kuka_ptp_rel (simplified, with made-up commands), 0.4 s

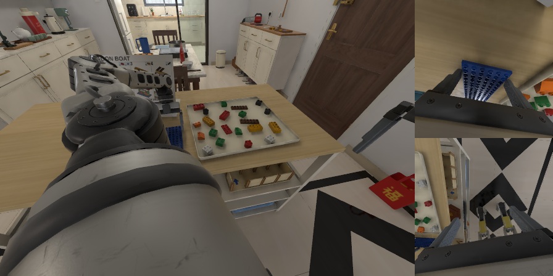R joints 111 9 -88 86 -69 96 -102, 403 27 263, 0 0 -100, 0 -100 0, 110. L joints 92 104 -117 69 117 -91 32, 163 592 19, -14 -48 -87, 96 -29 0, 95. Torso joints 371. Base. Head 62 44. Camera 79 72 447, 34 63 -70, 88 -47 0

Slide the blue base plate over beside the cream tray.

R: PTP_REL {A1 0.04, A2 -0.03, A3 0.02, A4 -0.08, A5 0.04, A6 0.06, A7 -0.04}
L: PTP_REL {A1 -0.87, A2 -0.07, A3 0.82, A4 1.34, A5 0.96, A6 1.15, A7 2.85}
L: GRIP(84.7)
